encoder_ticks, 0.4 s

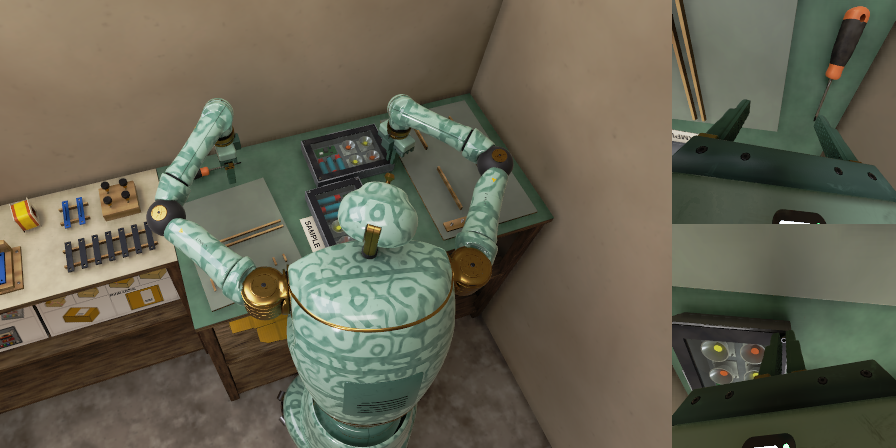R joints 122 33 -95 85 136 -111 -32, 621 -175 856, 0 1 -100, -87 -49 -1, 8. L joints 115 50 -74 87 146 -141 14, 599 320 908, 0 0 -100, 98 21 0, 90. Torso joints 123. Base. Camera -387 210 2138, 52 -12 -85, -14 -99 5
3439,2420,962,3012,3596,783,1689,8,3354,2618,1205,3040,3714,445,2213,90,123,0,0,2048

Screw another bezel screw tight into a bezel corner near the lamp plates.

3521,2405,836,3016,3620,887,2234,0,3354,2618,1205,3039,3714,444,2212,90,123,0,0,2048
